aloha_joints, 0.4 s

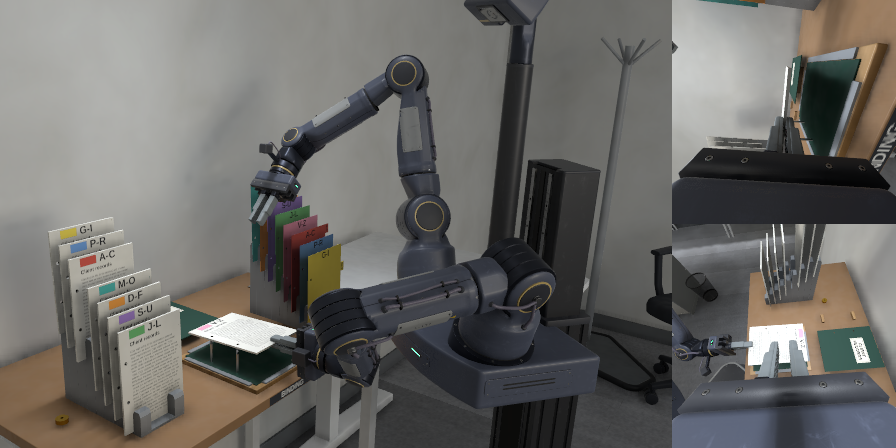R joints 9 2 -24 112 36 48 82, 431 -328 328, 54 44 -72, 62 -79 -1, 14. L joints 6 96 22 109 139 71 -138, 418 -160 85, 62 -78 -6, -4 4 -100, 3. Torso joints 576. Base. Camera 718 1175 746, -29 -92 -27, -95 29 4
[0.108, 1.681, 0.392, 1.897, 2.426, 1.242, -2.414, 0.03, 0.161, 0.036, -0.421, 1.959, 0.636, 0.842, 1.438, 0.13, 0.576, 0.000, 0.000, 0.000]

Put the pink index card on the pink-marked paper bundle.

[0.113, 1.687, 0.383, 1.883, 2.411, 1.240, -2.401, 0.00, 0.298, -0.046, -0.554, 1.899, 0.610, 1.101, 1.277, 0.13, 0.576, 0.000, 0.000, 0.000]
